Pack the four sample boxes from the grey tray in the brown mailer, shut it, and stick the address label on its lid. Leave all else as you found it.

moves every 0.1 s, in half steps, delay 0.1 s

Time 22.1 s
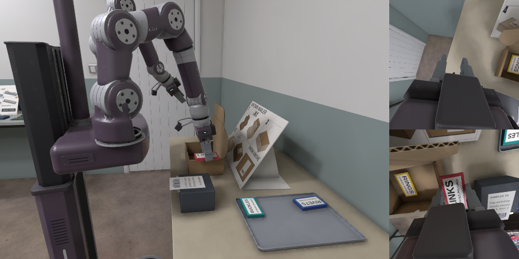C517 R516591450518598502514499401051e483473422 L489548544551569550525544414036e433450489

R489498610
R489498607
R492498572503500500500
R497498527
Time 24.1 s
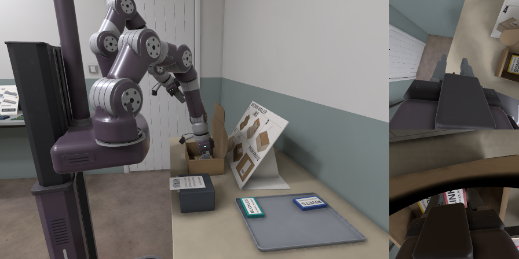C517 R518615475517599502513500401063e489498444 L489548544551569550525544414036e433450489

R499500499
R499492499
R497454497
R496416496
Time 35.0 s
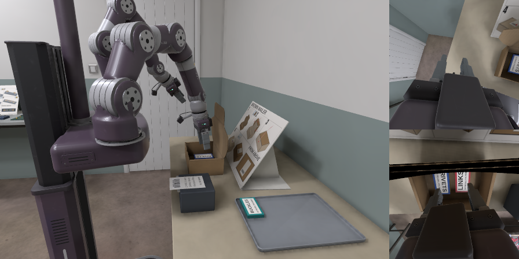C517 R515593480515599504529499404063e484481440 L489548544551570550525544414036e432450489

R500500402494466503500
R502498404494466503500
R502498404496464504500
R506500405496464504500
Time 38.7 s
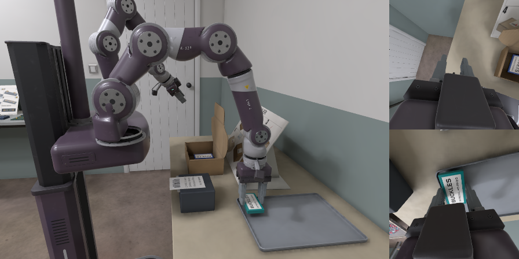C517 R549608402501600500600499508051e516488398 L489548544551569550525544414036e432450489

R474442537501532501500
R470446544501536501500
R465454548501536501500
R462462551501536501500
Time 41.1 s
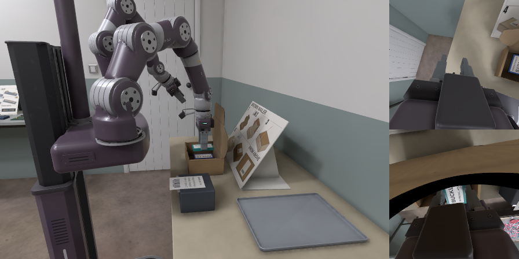C517 R513591475501600500514500401051e488478438 L489548545551570550525544414036e432450489

R501504499
R511532501
R521562500
R518578499501502501500
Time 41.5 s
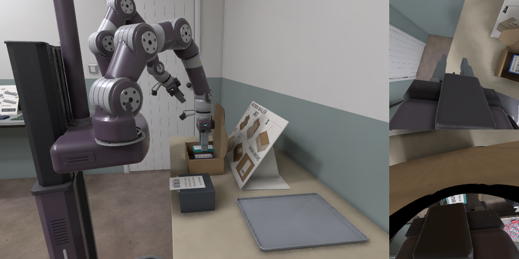C517 R514594475500600500513500401051e489481440 L489548544551569550525544414036e432450489

R511578498
R504554499501500499500
R500528497
R497510497
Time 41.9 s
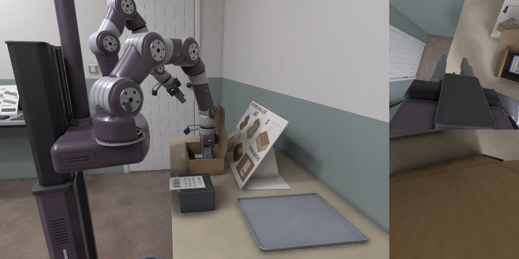C517 R517610475499600500512500401051e494493444 L489548544551570550525544414036e432450489

hold
hold
R499502499500500500512
hold
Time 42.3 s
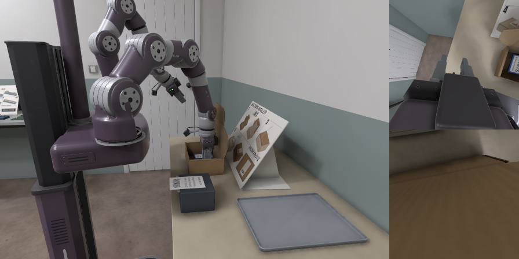C517 R517611475500600500512500401051e495494444 L489548544551569550525544414036e433450489

hold
hold
R499492499
R497462497
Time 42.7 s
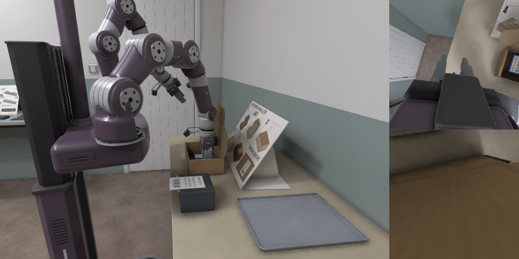C517 R517611475500600500512500401063e495494444 L489548544551569550525544414036e432450489

R494430497499500499500
R493418495
R493422495
R496452498e483476478 Le501500501
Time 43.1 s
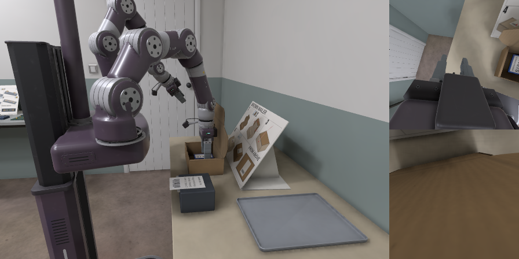C517 R516599475501600500512500401063e491485441 L489548544551569550525544414036e432450489

R499484499e487506482 Le503500503
hold
hold
R500498497500500500473
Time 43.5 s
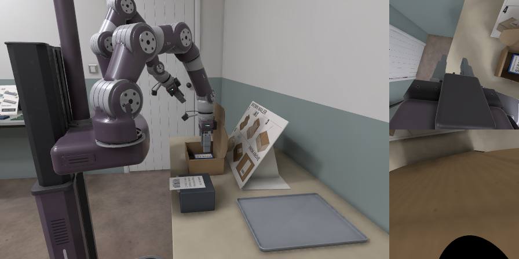C517 R516593475500600500513500401063e488483437 L489548544551570550525544414036e433449489

R501496483504490496500
R504492463510476491500
R505488452512468486500
R506488451511468485500
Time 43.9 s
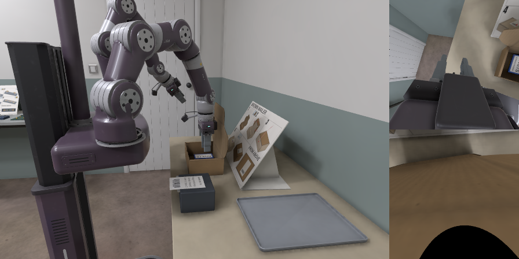C517 R516592471504600504521503402036e488480434 L489548545551570550525544414036e433449489

R506488451511470485500
R506488451508470485500
R508488452505470482500
R508488452505470479500
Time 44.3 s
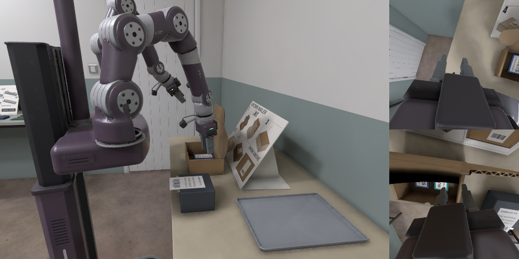C517 R518590460513598514545507411036e486474425 L489548544551569550525544414036e433449489

R509488451504472478500
R509488448502474479500
R509488454501478480500
R506488465499480482500
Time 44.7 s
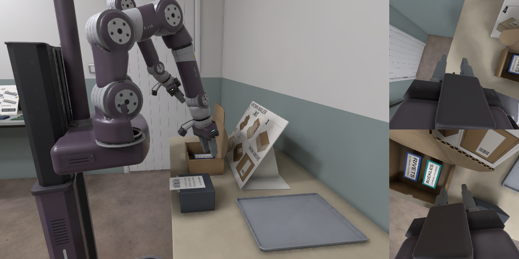C517 R520587450525594522564501423036e482471415 L489548544551570550525544414036e433449489

R504488466499482482500e476500468
R509488457497482479500e499482484 Le500500500
R515488448493480474500e501484483
R512488445490478474500e501486483 Le495506494
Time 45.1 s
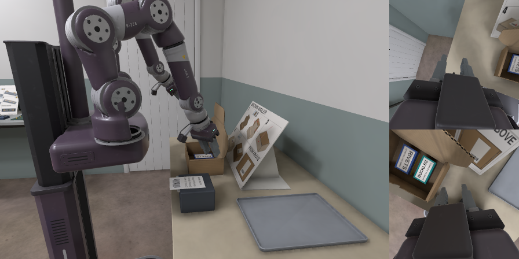C517 R522584442536590526574490434036e476471407 L489547544552569550525544414036e433449490

R511488450490480474500e503490486
R506492468494488481500e503496492
Re503498497
hold
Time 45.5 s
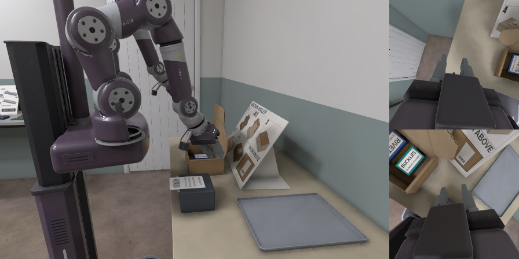C517 R524582432547584527579473446036e476469404 L489547544551569550525544414036e433449489

L500500500
R501498499
B497506496
B490516489
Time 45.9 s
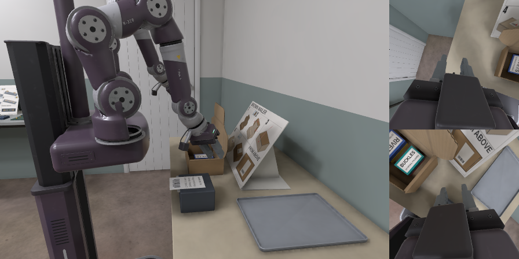C517 R524582432548584527579472446036e476469404 L489548544551569550525544414036e433449489

B483528482
B478539476
B474546471
B471551467
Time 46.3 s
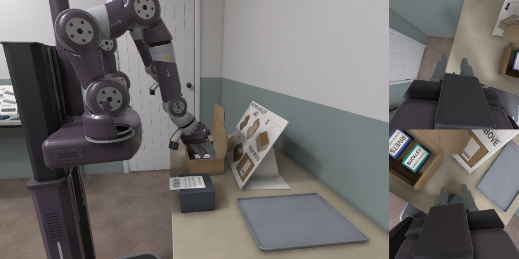C517 R515582435549584524576473442036e465468410 L485547549554569548521544413036e426449498

B471551467
B473548469
B476543472
B481534478
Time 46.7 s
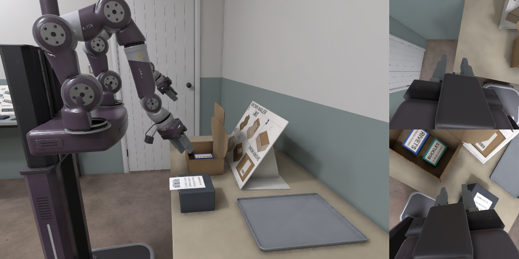C517 R495582444551584519570472434036e444469424 L477548561558569542512544411036e414449515

B487523486
B494511493
hold
hold
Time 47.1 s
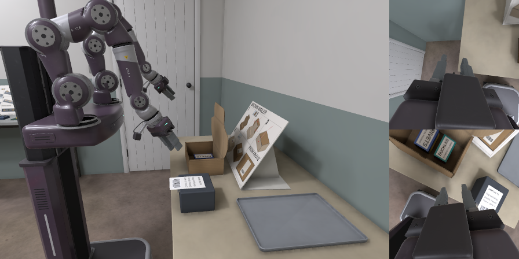C517 R486582449552584516567472431036e435469431 L474548567561569539508544410036e409449523

hold
hold
hold
hold
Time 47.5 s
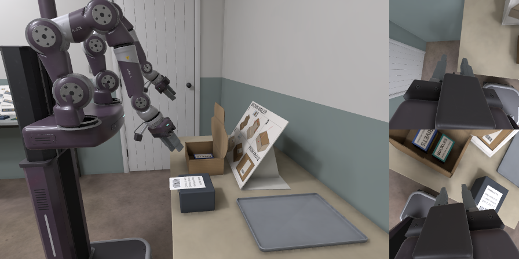C517 R487582448552584517567472431036e435469431 L475548566560569539507544411036e409449523

hold
hold
R519492494504492502500 L521508484496514501500e501512501
R537486488507482502500e498502483 L538518471491528502500e522512515
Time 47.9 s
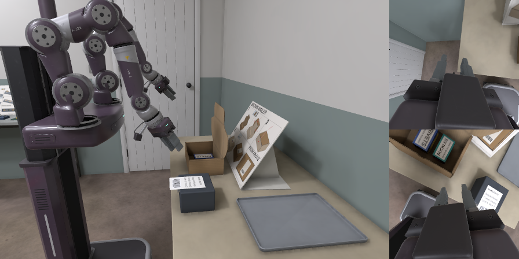C517 R487582449552584517567472431036e435469431 L475548566560569539507544411036e409449523

R543486482508480503500 L543520467489534502500
R543486482510480502500 L546518464487534504500
R543488485508478503500e579482474 L546522464487534504500e526502517
R543486485508478503500 L543522464489534502500
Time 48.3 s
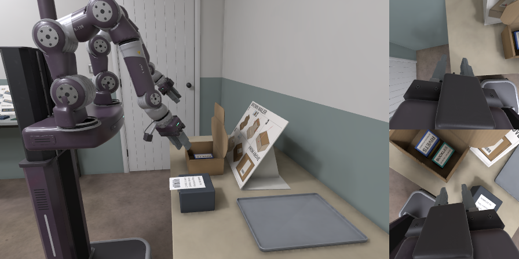C517 R496579446547583530577478440036e442467425 L484552559565573519485537408036e416451528

R540486485510480502500 L540522464487534504500
R539484483510480502500 L539520462486534502500
R539486483510478502500 L538520465487534501500
R540486485510478502500 L538518465489534502500
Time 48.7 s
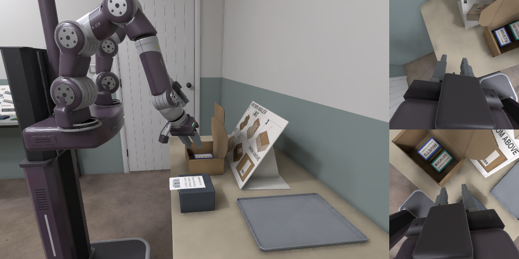C517 R506576442539582543586485451036e455465419 L494557551565576496462528412036e426454534

R540484485510480502500 L537518463487534504500
R538484485510480502500 L536518465486534502500
R538484485510480502500 L537518466487534501500
R539484483508480503500 L537518466489534502500
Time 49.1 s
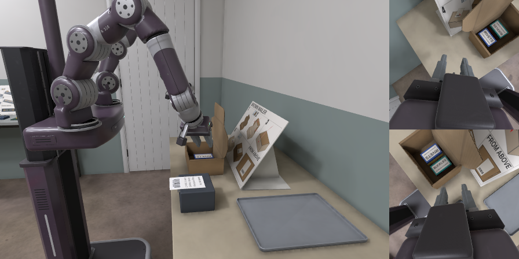C517 R515573439529579555593490465036e463468413 L503561544559576473439519423036e436460540

R539486483510480502500 L537518466489534502500
R537488488510480502500 L535518468489534502500
R536490495510480502500 L534514472489532502500
R533494500510480502500 L534510477487532501500
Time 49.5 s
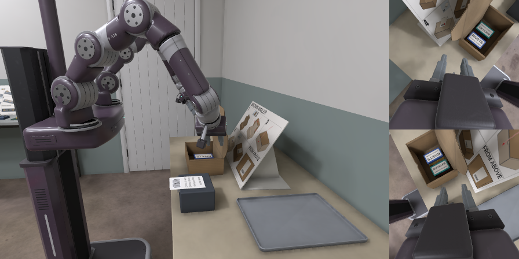C517 R524571436517575564598494480036e469474408 L512566536547575453421512440036e447468544

R528498507510480502500 L531508483487534501500
R526502511510480502500 L527506489489534502500
R526504514511480503500 L529506493487532504500
R526502514511480503500 L529504493487532504500
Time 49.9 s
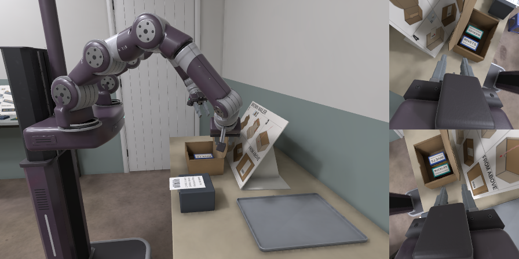C517 R531570437505570571600498496036e477484407 L519568532530571436408505462036e457480547

R528502515510480502500 L527504491487532501500
R523502514510482502500 L526504493489530499500
R512502508507490502500 L514502495493518501500
hold
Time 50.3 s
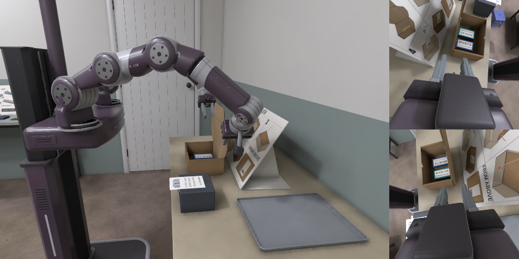C517 R537571440491565575599500512036e484497407 L526569531511565425401500485036e466496549

hold
hold
hold
hold
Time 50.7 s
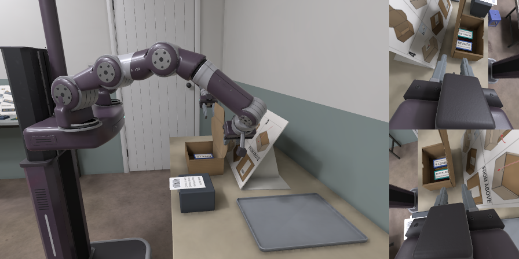C517 R537571440490564576599500513036e484499407 L526569530509564424401500488036e466498549

hold
R497500500
hold
hold
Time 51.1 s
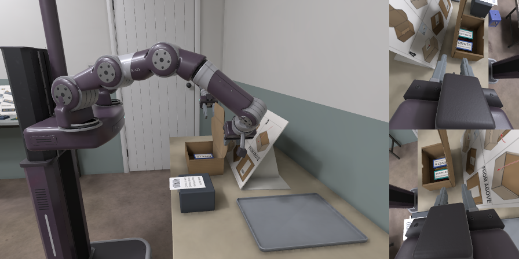C517 R538572441490564576599500512036e484499407 L526570531509564424401500488036e466499549

hold
R492512524 L501518477
R488528546499500499500 L504536453
R486534553 L505542446
R485530549 L506538451
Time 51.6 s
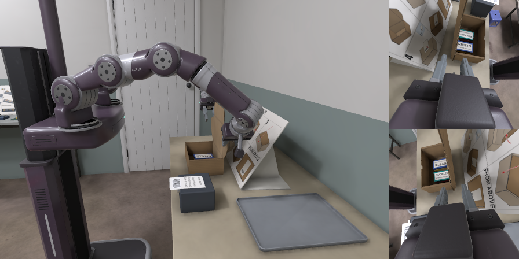C517 R536575446490564576599500512036e485499410 L527574525509564424401499488036e468500547

R489518532 L502524466
R494506514 L499508484
R497500503
hold
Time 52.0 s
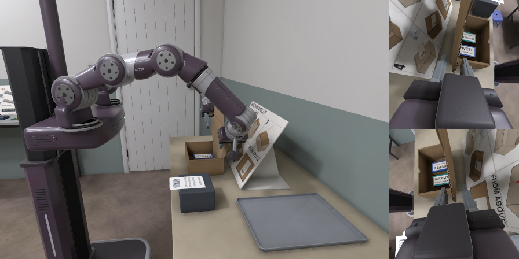C517 R535580453490565576599500512036e485499414 L528580518509564424401500488036e470502543

R497498500501500499464 L497498500501500499464
hold
hold
hold
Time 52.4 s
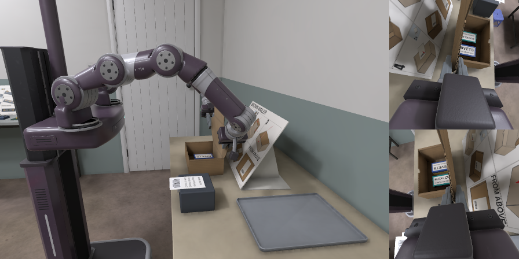C517 R534580453491564576599499512007e485500414 L528580518510565424401500488006e470502543

R497498500499502499500 L499498499500498500500
R493498501499514499500 L494498497500484500500
R487498501500528500500 L487498495500470500500
R483498502500536500500 L485498495499464501500
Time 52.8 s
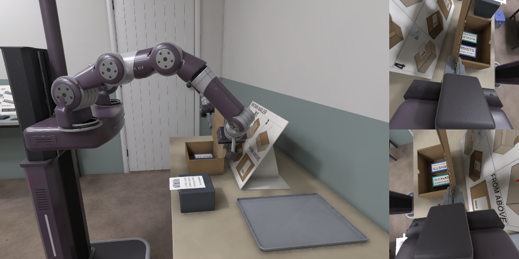C517 R534580453495564576600500508007e484497413 L528580518514565425402501483006e469499543

R483498502500536500500 L483498494499464501500
R484498504500534500500 L485498492500464500500
R484498506500534500500 L486498491500466500500
R483498508500536500500 L486498491500466503500
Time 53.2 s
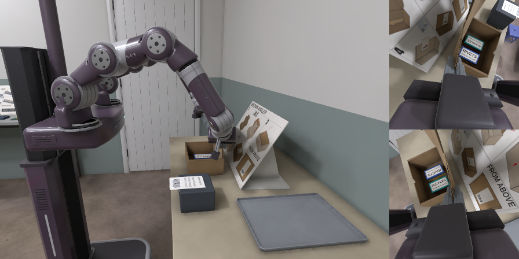C517 R531580453516564575598499480007e479488413 L525580517535564431410501456006e464489542

R483498508500536500500 L486498491500464503500
R484498509500534500500 L486498488501464501500
R485500511500534500500 L488498487501466501500
R485500511500534500500 L489498485501466501500
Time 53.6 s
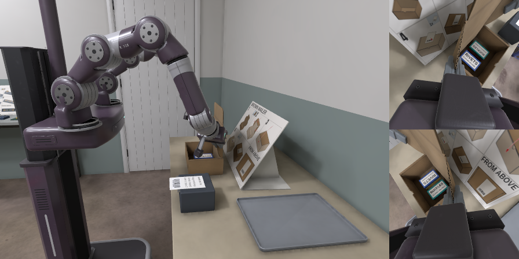C517 R529580454537564568588499453007e474482416 L523580516552564443426501432006e461483538

R484500512500534500500 L489500485500466500500
R485500513500532500500 L489500485499466501500
R487500515500532500500 L492498485499466501500
R488498516500534500500 L494498484500468500500
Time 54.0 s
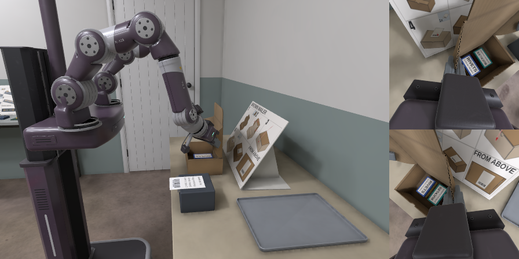C517 R526580455554564555572500430007e470478422 L521580514566564460448501415006e458479531

R489498515500534500500 L492498483500468500500
R491498517500532500500 L494498484500466500500
R491498517501532499500 L495498483500466500500
R492498518501532499500 L497498481500468500500
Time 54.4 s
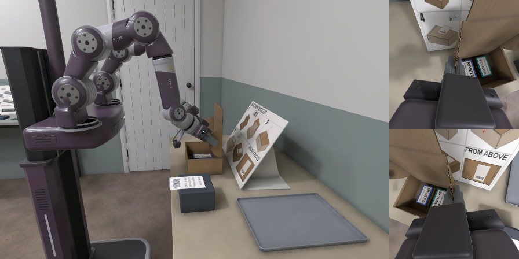C517 R525580457567564538549500413006e465477431 L520580511574564480474501404006e457477521

R493498520500532500500 L498498483499468499500
R493498520500532500500 L498498483499468499500
R495498518500532500500 L501498483499468499500
R496498520501532499500 L501498483499468499500
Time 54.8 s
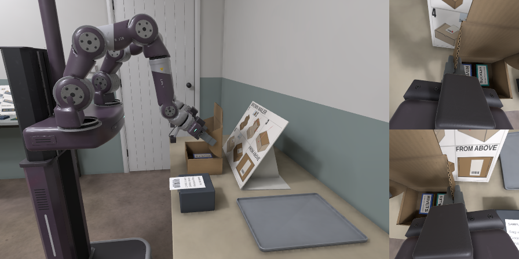C517 R524580460575564518523500403006e461477442 L519580509577564502501501400006e456477510

R496500520501530499500 L501498483499470499500
R491502514502516490500 L496502487499482490500
R485506508502502482500 L489504491501496480500
R483510505504498475500 L485508492503502473500
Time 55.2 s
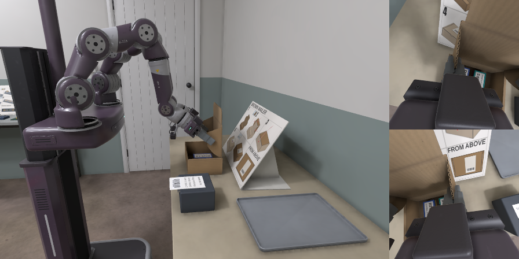C517 R523581462579561501501500400006e459479451 L519580506576562519524500403006e456479500

R481514503504496469500 L482512492503504468500
R480516502504494466500 L482514492503506465500
R482518501503494468500 L483514494504508466500
R483518502503492468500 L483514494506508465500
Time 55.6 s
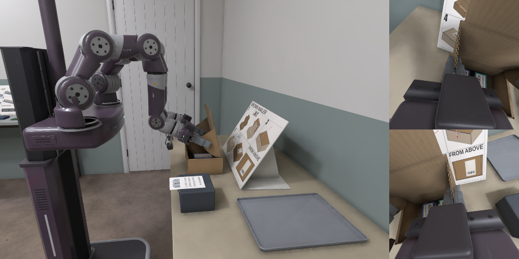C517 R519583462591542503502502400006e461490456 L515583506588543520523498403006e459491496

R483520502502492466500 L483516494506508465500
R484520501502492466500 L486516494507510466500
R486520499501492469500 L487516495507510469500e542594489
R490514501501494480500e511556503 L490508495504508480500
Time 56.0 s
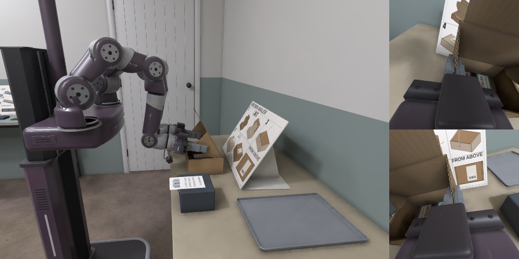C517 R516587461598517507507502400006e463509460 L512588506597518518519498402006e462510493

R494506503e508522503
Re503502500
hold
R496502504500498500518
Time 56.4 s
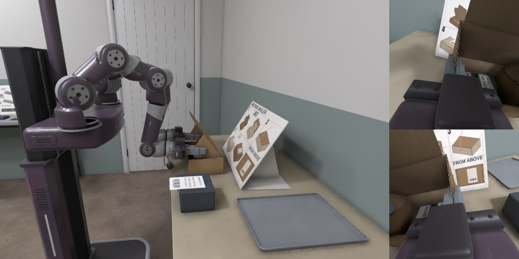C517 R515589461599508509509502400006e464516461 L511589506598509516517498401006e467517492

hold
hold
L497498497500500497500
R494498500
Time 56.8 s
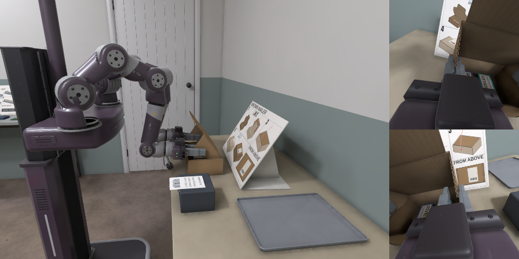C517 R515589461599508509509502400024e464517461 L511589506598510515515498401006e467517492

R473496497499498501500
R451496496500498503500 L499498499
R441494497
R444490495500496500500
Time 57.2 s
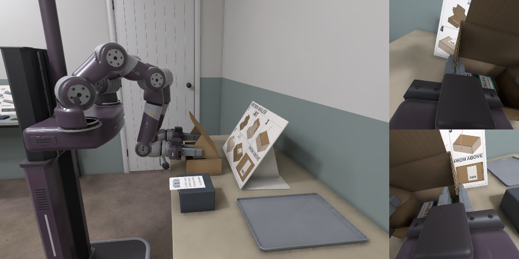C517 R509589460599509510510502401024e462516462 L511589505598509515515498401006e467517492

R466474480493484504500
R493456466488472508500
R503448456488468508500
R503442456488466508500
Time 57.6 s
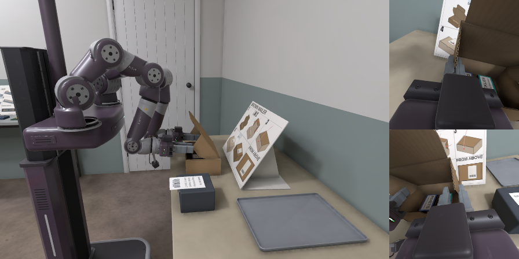C517 R502584457597514521521498402024e464510455 L511589505598509515515498401006e467517492

R502440460488466508500
R503440468488464508536
R512440481487464509500e454396393
R520442492485464508500
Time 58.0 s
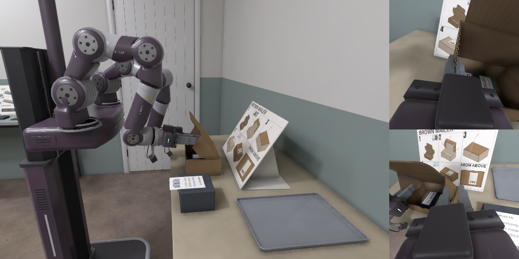C517 R503571448587524542545492411036e468491423 L511589505598509515515498401006e467517492

R527442505485464508500
R535440514485466511500
R537440517485466511500 L499498501
R536442519484466509500
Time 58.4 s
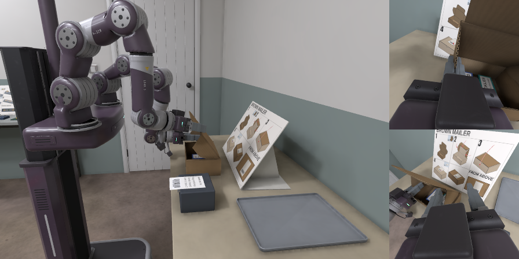C517 R510559449572534560567488427060e457471415 L511589505598509515515498401006e467517492

R533448524484466509500
R528456531485468511500
R518472543487468509500
R510486559487466509500
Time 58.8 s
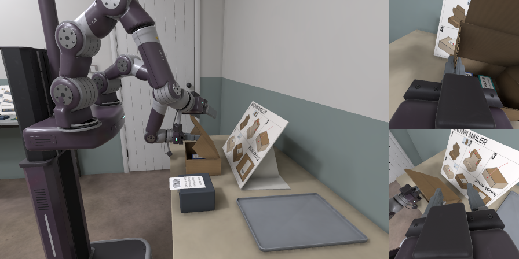C517 R517548455551547572584487448060e452461417 L511589505598509515515498401006e467517492

R504498570487466509500
R498504575487468509500
R495506575487468509500
R495508572488468508500
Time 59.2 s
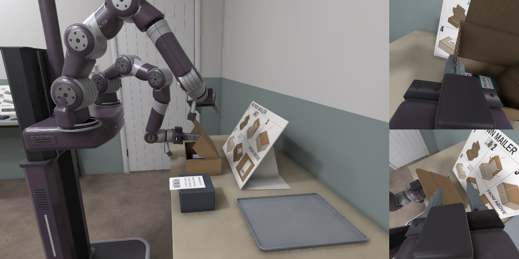C517 R519548469528558577596490473060e456461423 L511589505598509515515498401006e467517492

R491514568490468509500
R489520562488466511500
R486528556487466509500
R482532549488470508500
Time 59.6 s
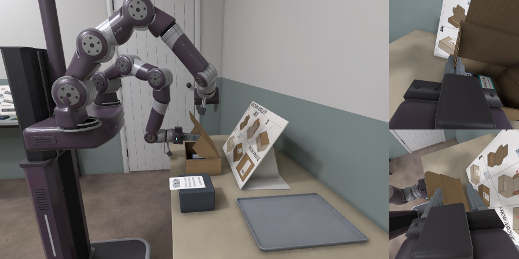C517 R517551484503567574600496499060e463467431 L511589505598509515515498401006e467517492

R475530529494482505500
R469526507
R466528496
R469532496
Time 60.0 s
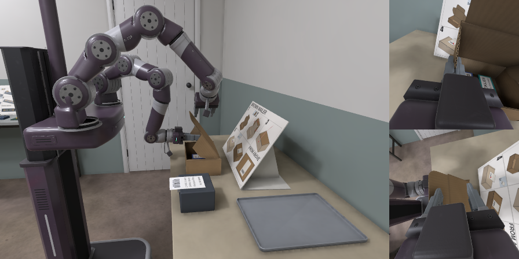C517 R512558491490571570599501514060e467471436 L511589505598509515515498401006e467517492

R475538496
R480544496
R487546498
R493546498497500500496
